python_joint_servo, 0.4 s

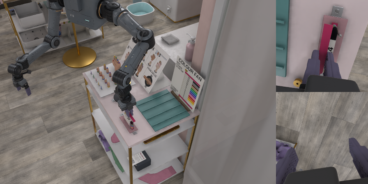R joints 16 1 4 76 -11 -92 8, 526 -261 697, 0 0 -100, 0 -100 0, 94. L joints 87 71 -103 75 -78 -4 154, 438 599 867, -5 13 -99, 86 -50 -11, 13. Torso joints 477. Base. Camera 1297 1163 2097, -60 -36 -71, -51 86 0
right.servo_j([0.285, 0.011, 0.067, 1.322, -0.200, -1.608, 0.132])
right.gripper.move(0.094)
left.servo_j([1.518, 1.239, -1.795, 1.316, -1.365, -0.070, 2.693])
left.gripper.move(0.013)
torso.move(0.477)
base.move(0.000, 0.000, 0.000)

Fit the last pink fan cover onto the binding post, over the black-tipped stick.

left.servo_j([1.513, 1.234, -1.790, 1.316, -1.352, -0.069, 2.699])
left.gripper.move(0.000)
